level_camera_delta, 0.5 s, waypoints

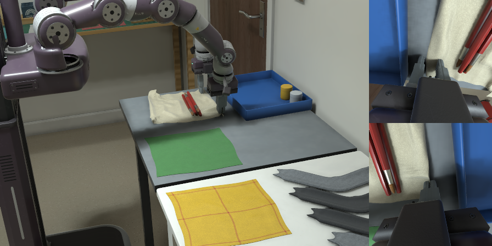R 93 746 1654, -6 98 20, 97 0 26, 2. L 47 742 1832, 0 100 0, -97 0 -26, 27. Base. Camera 766, -2 43 90, 100 5 0

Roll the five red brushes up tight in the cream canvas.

R500500500500500500499 L500507502500500500500 B500500500
